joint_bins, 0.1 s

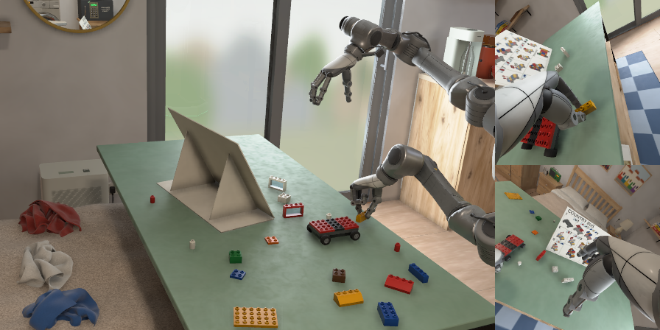R joints 66 108 -49 105 -81 68 -159, 495 -442 334, 0 0 -100, 100 0 0, 104, tips 9 -10 133, 25 112 135, 7 113 135, -11 113 131. L joints 59 10 -66 105 41 -74 35, 485 -214 40, 0 0 -100, -46 89 0, 2, tips 16 -37 134, 17 -62 135, 7 -48 71, -11 -45 62. Torso joints 642. Base. Camera 1433 1097 749, -37 -86 -34, -93 37 6

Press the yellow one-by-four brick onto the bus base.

128 128 128 128 128 128 128 255 128 128 128 128 128 128 128 128 128 128 128 128 129 128 129 129 129 127 128 0 128 128 128 128 128 128 128 128 127 128 128 128 128 128 128 128
